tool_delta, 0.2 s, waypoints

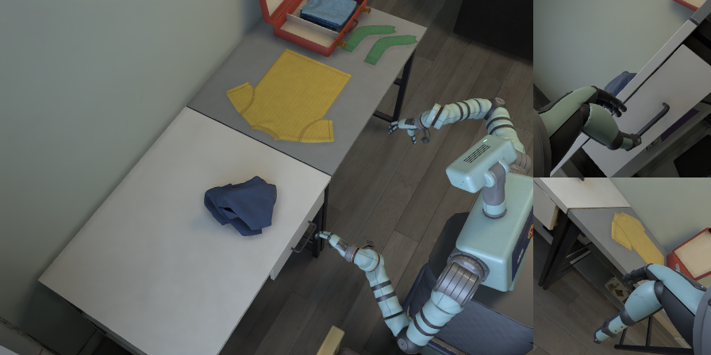R 416 1745 1212, 0 100 0, -85 0 53, 81, tips 13 -10 103, 18 89 104, 3 90 105. L 101 1872 847, -59 72 37, 61 70 -38, 43, tips 13 -12 105, 18 -67 105, 4 -67 105. Base. Camera 1955, -5 86 51, 100 6 0

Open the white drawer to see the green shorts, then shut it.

R500500500500500500500t500500500 L497494514510500500501t500500500i500500500m500500500
